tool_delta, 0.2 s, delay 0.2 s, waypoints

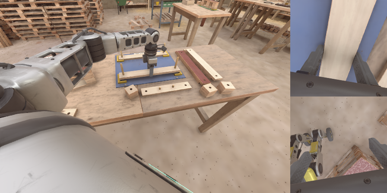R 445 121 -65, 0 100 0, 88 0 -48, 110. L 32 395 522, 0 100 0, 20 0 -98, 54. Base. Head 29 52. Camera 433, 0 78 62, 100 0 0

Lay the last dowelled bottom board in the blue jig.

R500500500 L501499517500500499490 B500500500
